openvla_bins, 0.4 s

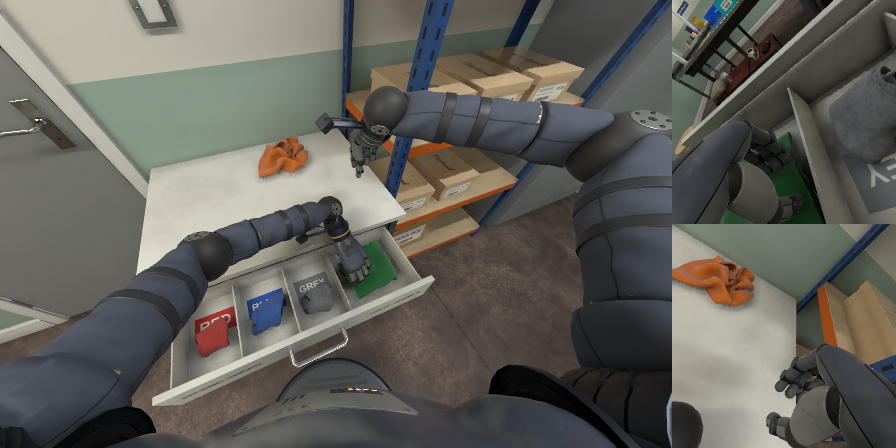R 57 -148 589, 0 62 79, -10 -78 62, 24, tips 15 27 124, 21 66 125, 4 67 125, -13 67 121, -28 68 110. L 42 152 700, 9 60 80, -53 -65 55, 34, tips 15 -22 125, 21 -71 125, 4 -71 125, -12 -72 121, -28 -74 109. Base. Head -5 52. Camera 1355, 0 -62 -79

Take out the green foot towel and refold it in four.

128 128 128 128 128 128 64 128 128 128 128 128 128 128 128 128 128 128 128 128 128 128 128 130 131 129 130 128 91 128 128 128 128 128 128 128 128 128 127 129 128 128 128 128 128 128 128 128 128
